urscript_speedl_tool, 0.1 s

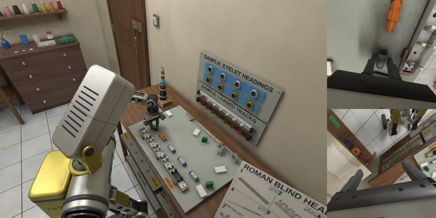R 3 547 68, 0 100 0, -11 0 99, 110. L -71 823 817, 0 100 0, -85 1 -53, 32. Base. Camera 862, -1 64 77, 100 1 0

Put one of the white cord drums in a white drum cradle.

speedl(in_tool([0.000, 0.000, 0.000, 0.00, 0.00, 0.00]), a=5) # right
rq_move(0) # right
speedl(in_tool([0.000, 0.000, 0.000, 0.00, 0.00, 0.00]), a=5) # left
rq_move(219) # left
set_base([0.000, 0.000, 0.00])
